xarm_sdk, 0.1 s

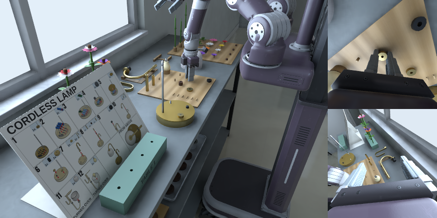R 606 -146 1122, 30 82 -49, 94 -34 -1, 94. L 407 -39 823, 0 0 -100, -73 69 0, 23. Base. Camera -8 1106 1421, 37 -75 -55, -90 -44 0
right.set_servo_cartesian([605.6, -146.5, 1122.2, -179.1, -60.9, 69.2])
right.set_gripper_position(850)
left.set_servo_cartesian([407.1, -38.7, 823.2, 179.8, 0.1, -133.4])
left.set_gripper_position(212)
base.move(0.0, 0.0, 0.0)

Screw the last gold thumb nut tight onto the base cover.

right.set_servo_cartesian([605.7, -146.3, 1122.2, -179.1, -60.9, 69.2])
left.set_servo_cartesian([406.4, -33.8, 843.2, 179.7, 0.1, -131.4])
left.set_gripper_position(152)
base.move(0.1, 0.0, 0.0)
